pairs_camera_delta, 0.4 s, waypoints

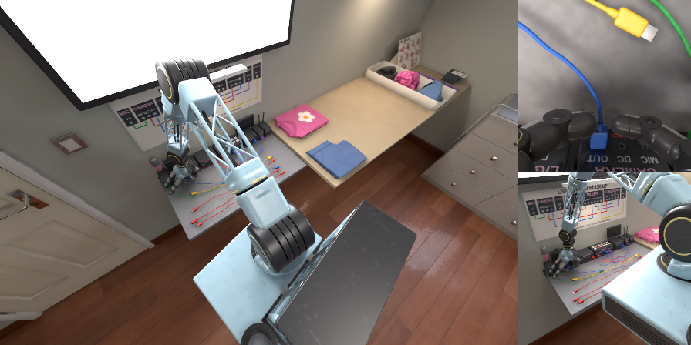R -430 42 1155, -13 51 85, -78 48 -41, 13, tips 0 -20 158, 30 125 157, 0 17 160, -30 125 156. Base. Camera 993, 0 -59 -81

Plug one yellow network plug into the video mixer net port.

position x=+6 y=-9 z=-26 rotation rx=-0.2 ry=+0.0 rz=+0.0 grip=-1 thumb thumb_x=+0 thumb_y=+0 thumb_z=+0 index index_x=+0 index_y=+0 index_z=+0 middle middle_x=+0 middle_y=+0 middle_z=+0 ring ring_x=+0 ring_y=+0 ring_z=+0 | base forward=+0 left=+0 turn_left=+0.0
